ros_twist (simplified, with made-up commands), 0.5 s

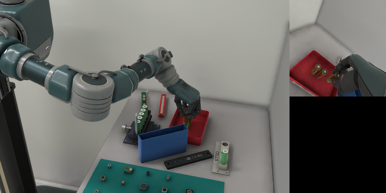R 593 50 890, 0 1 -100, 100 -4 0, 9, tips 15 34 124, 25 57 125, 5 57 125, -10 43 56, -22 42 51. Base. Camera 655 -917 1568, -18 83 -54, 98 21 0

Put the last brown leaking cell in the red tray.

twist: {linear: {x: 0.002, y: 0.000, z: -0.050}, angular: {x: 0.00, y: 0.00, z: 0.00}}
gripper: {position: 0.000}
thumb: {thumb_x: 0.000, thumb_y: 0.000, thumb_z: 0.000}
index: {index_x: 0.000, index_y: 0.000, index_z: 0.000}
middle: {middle_x: 0.000, middle_y: 0.000, middle_z: 0.000}
ring: {ring_x: 0.000, ring_y: 0.000, ring_z: 0.000}
little: {little_x: 0.000, little_y: 0.000, little_z: 0.000}
cmd_vel: {linear: {x: 0.000, y: 0.000}, angular: {z: 0.000}}
